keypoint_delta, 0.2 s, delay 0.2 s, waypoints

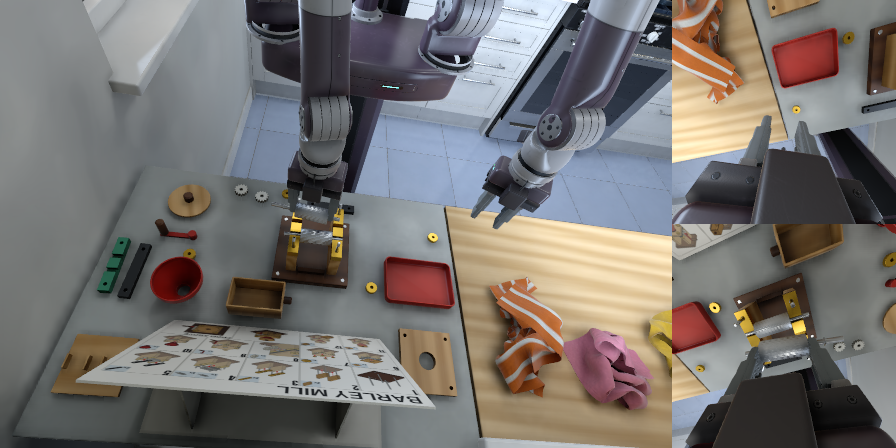R 36 540 394, 1 100 1, -98 1 19, 65. L 379 498 383, -1 100 0, -88 0 47, 36. Base. Camera 716, 12 83 55, 99 -15 0

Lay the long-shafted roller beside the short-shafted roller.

R516520512488501509506499489 L499500500502500500502500500 B500500500
